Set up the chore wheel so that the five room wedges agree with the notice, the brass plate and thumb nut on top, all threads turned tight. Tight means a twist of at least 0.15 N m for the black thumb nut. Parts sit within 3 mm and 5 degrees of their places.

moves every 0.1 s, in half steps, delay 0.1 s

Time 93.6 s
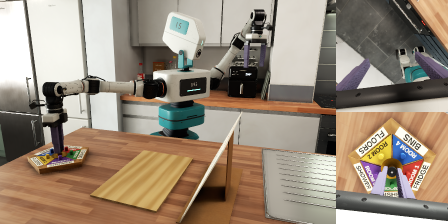C515 R380613509500600500514500599025e398553582 L617532614500600500419500441128e613498682

R500502500500606500500
R500504500500606500500
R499504502500606500500e499502497
R500504500500606500500
R500504500500606500500
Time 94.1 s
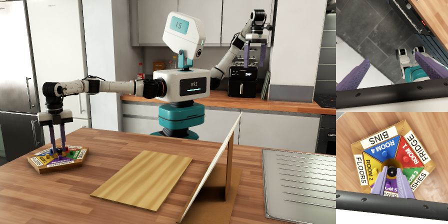C515 R380613509500600500591500541025e398553582 L617533614500600500419500441128e613498682

R500506500500606500500
R500506500500608500500e500500500
R499506502500608500500
R500506500500606500500
R500508500500606500500e500500504
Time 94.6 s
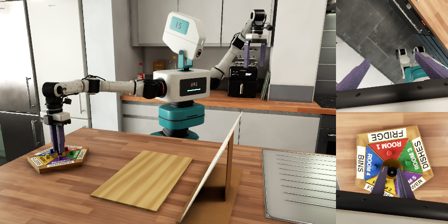C515 R380613509500600500584500445025e398553582 L617533614500600500419500441128e613498682

R500508500500604500500e499506502
R500508500500590500500
R500508500500576500500
R500508500500558500500
R500508500501542498500
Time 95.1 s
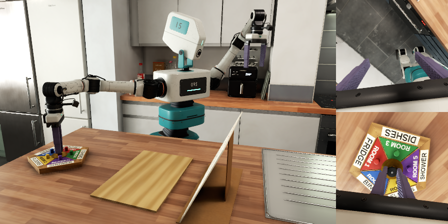C515 R380613509500600500516500401025e398552582 L617533615500600500419500441128e613498682

R500508500501524498500
hold
hold
R500508500502504501525
hold
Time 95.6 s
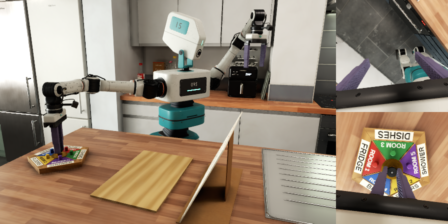C515 R380614509500600500503500400025e398552582 L617533615500600500419500441128e613498682

hold
hold
hold
hold
hold
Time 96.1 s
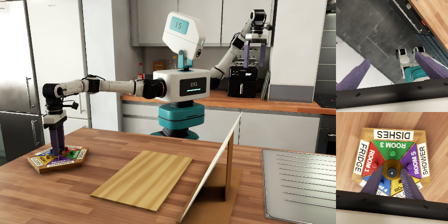C515 R380615509500600500501500400050e398552582 L617532614500600500419500441128e613498682

R500500500
hold
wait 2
R500484500500500500530
R500464500
R500440500
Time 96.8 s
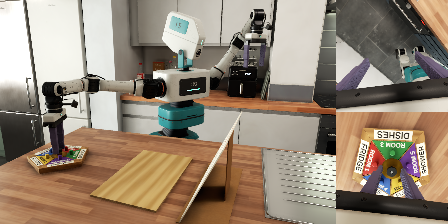C515 R380612509500600500501500400052e398552582 L617532614500600500419500441128e613498682

R500422500
R499414502
R499416502e513460489
R500434500e514452492
R500456500500500500500e512462495
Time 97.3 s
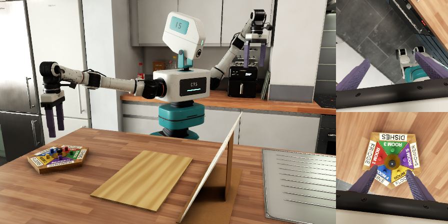C515 R380591510500600500501500400080e400546579 L617532614500600500419500441128e613498682

R500480500
hold
hold
hold
hold
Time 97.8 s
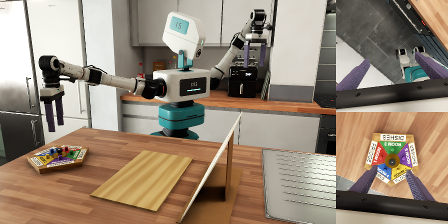C515 R380587510500600500501500400080e401541578 L617532614500600500419500441128e613498682

hold
hold
hold
hold
hold
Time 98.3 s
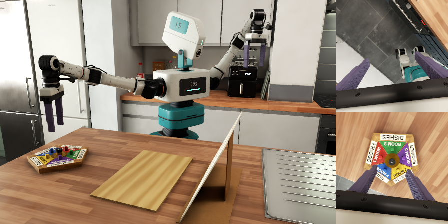C515 R380587510500600500501500400080e401541578 L617532614500600500419500441128e613498682

done
